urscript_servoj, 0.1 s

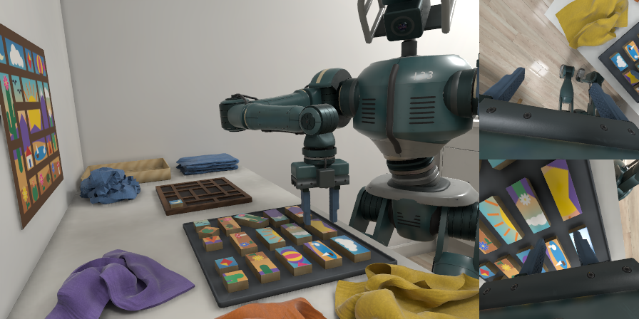R joints 86 26 -90 106 -94 89 -149, 405 -54 69, -1 -1 -100, -76 65 0, 47. L joints 135 58 -110 106 -63 102 -133, 393 282 295, 0 0 -100, 0 -100 0, 110. Torso joints 332. Base. Camera 1042 314 338, -72 -67 -18, -67 74 -6
servoj([1.4926, 0.4494, -1.5790, 1.8542, -1.6453, 1.5575, -2.5967]) # right
rq_move(146) # right
servoj([2.3603, 1.0142, -1.9147, 1.8503, -1.0910, 1.7867, -2.3236]) # left
rq_move(0) # left
set_torso([0.332])
set_base([0.000, 0.000, 0.0000])

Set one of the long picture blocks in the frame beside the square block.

servoj([1.4752, 0.3154, -1.5904, 1.7674, -1.6629, 1.5399, -2.6793]) # right
servoj([2.3608, 1.0143, -1.9143, 1.8502, -1.0899, 1.7871, -2.3235]) # left
set_base([0.000, 0.000, -0.0001])
